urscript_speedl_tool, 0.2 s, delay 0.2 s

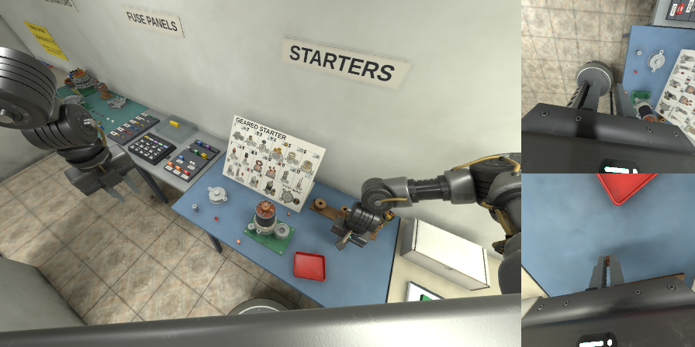R 302 734 260, 0 100 0, -84 0 54, 8. L -342 421 274, 0 100 0, 65 0 76, 26. Base. Camera 777, 0 78 63, 100 0 0

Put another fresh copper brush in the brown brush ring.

speedl(in_tool([0.069, 0.161, -0.153, -0.01, 0.00, -0.02]), a=5) # right
rq_move(243) # right
speedl(in_tool([0.000, 0.000, 0.000, 0.00, 0.00, 0.00]), a=5) # left
rq_move(196) # left
set_base([0.000, 0.000, 0.00])
